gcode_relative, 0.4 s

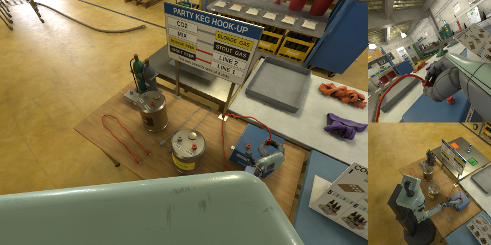R 487 421 248, 32 88 -35, 94 -27 19, 15, tips 20 41 147, 30 76 149, 8 75 149, -14 52 67. Base. Head 84 54. Camera 38 72 963, 6 58 -81, 99 -10 0

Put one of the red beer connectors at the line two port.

G91 G1 X28.4 Y-46.5 Z3.2 A11.4 B4.1 C-4.3 S0.5
